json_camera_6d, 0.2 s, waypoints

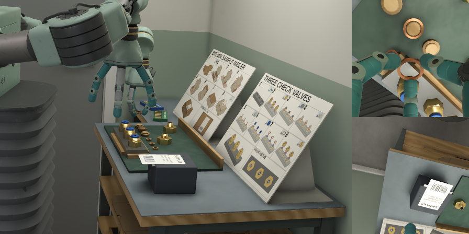R -127 -32 1351, -8 97 25, 0 -25 97, 142, tips 0 -82 147, 71 41 147, -71 41 147. L -129 -21 1977, -7 96 25, 100 5 8, 27, tips 0 21 146, 18 -11 146, -19 -11 147. Base. Camera 572, 7 -97 -25
{"right": {"position": [-0.127, -0.032, 1.351], "rotation": [-0.997, -0.075, -0.020, -0.001, -0.250, 0.968], "gripper": 0.142, "thumb": [0.000, -0.082, 0.147], "index": [0.071, 0.041, 0.147], "middle": [-0.071, 0.041, 0.147]}, "left": {"position": [-0.129, -0.021, 1.977], "rotation": [-0.063, -0.258, 0.964, 0.996, 0.050, 0.078], "gripper": 0.027, "thumb": [0.000, 0.021, 0.146], "index": [0.018, -0.011, 0.146], "middle": [-0.019, -0.011, 0.147]}, "base": [0.000, 0.000, 0.000]}

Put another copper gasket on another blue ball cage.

{"right": {"position": [-0.127, -0.032, 1.351], "rotation": [-0.997, -0.073, -0.020, -0.001, -0.250, 0.968], "gripper": 0.142, "thumb": [0.000, -0.082, 0.147], "index": [0.071, 0.041, 0.147], "middle": [-0.071, 0.041, 0.147]}, "left": {"position": [-0.136, -0.018, 1.907], "rotation": [-0.063, -0.256, 0.965, 0.995, 0.054, 0.079], "gripper": 0.012, "thumb": [0.000, 0.015, 0.144], "index": [0.010, -0.005, 0.142], "middle": [-0.010, -0.006, 0.142]}, "base": [0.000, 0.000, 0.000]}
